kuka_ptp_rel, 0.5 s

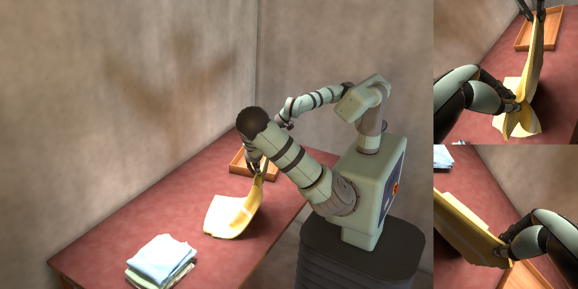R joints 81 74 -67 126 93 -76 79, 441 -162 319, -6 5 -100, 94 33 -4, 0, tips 13 32 106, 19 41 105, 4 42 106. L joints 137 50 -129 126 -105 21 -100, 385 34 318, -21 -18 -96, -88 46 11, 0, tips 16 -29 106, 18 -43 106, 4 -36 102. Torso joints 327. Base. Camera -215 1124 1151, 51 -70 -50, -82 -57 -2

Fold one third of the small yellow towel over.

R: PTP_REL {A1 -3.06, A2 -0.41, A3 -3.85, A4 3.51, A5 -3.14, A6 1.26, A7 1.99}
L: PTP_REL {A1 -5.98, A2 -3.55, A3 3.50, A4 4.23, A5 -14.63, A6 8.43, A7 14.42}
